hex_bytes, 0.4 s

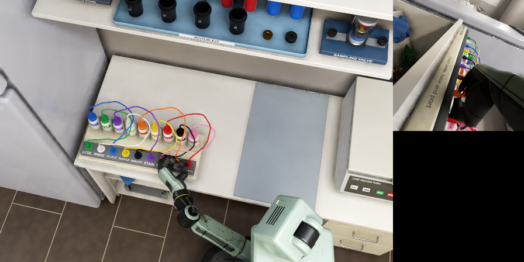R -108 1700 640, 30 25 92, -92 -16 35, 9, tips 22 36 128, 24 76 130, 8 52 88, -13 49 79. Base. Camera 2530, -2 91 41, 100 2 0

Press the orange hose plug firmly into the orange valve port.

7E37E16C0800800800E917F18267F68027EA7FE800800800800800800800800800
